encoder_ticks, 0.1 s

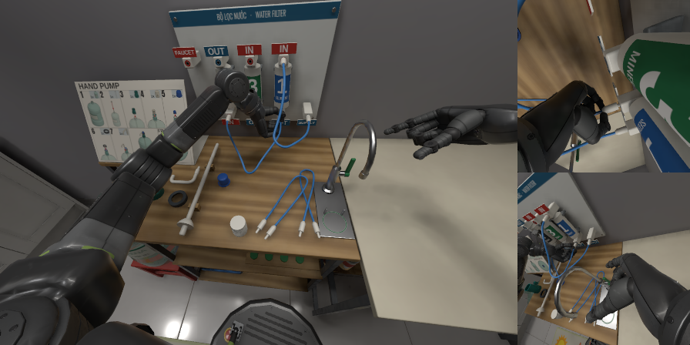R joints -39 121 52 102 -33 41 -145, 523 -158 245, -28 81 -52, 95 15 -28, 72, tips 15 -12 123, 15 106 124, 6 44 74, -10 40 66, -21 39 60. L joints 79 33 -48 83 75 -81 161, 675 114 151, 53 -79 -30, 11 -28 95, 0, tips 17 -37 106, 19 -55 107, 7 -44 64, -10 -41 57, -22 -41 52. Torso joints 182. Base. Head 18 39. Camera 173 25 482, 61 24 -75, 30 -95 -6
1607,3426,2640,3203,1676,2516,393,72,15,-12,123,15,106,124,6,44,74,-10,40,66,-21,39,60,2947,2420,1500,2990,2900,1129,3876,0,17,-37,106,19,-55,107,7,-44,64,-10,-41,57,-22,-41,52,182,0,0,2048,2252,2492

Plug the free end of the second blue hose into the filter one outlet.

1603,3429,2641,3199,1678,2516,391,72,15,-12,123,16,106,124,6,43,74,-10,40,66,-22,39,60,2957,2410,1501,2954,2892,1138,3858,0,21,-59,91,24,-34,92,7,-44,63,-10,-41,57,-21,-41,52,182,0,0,2048,2251,2492
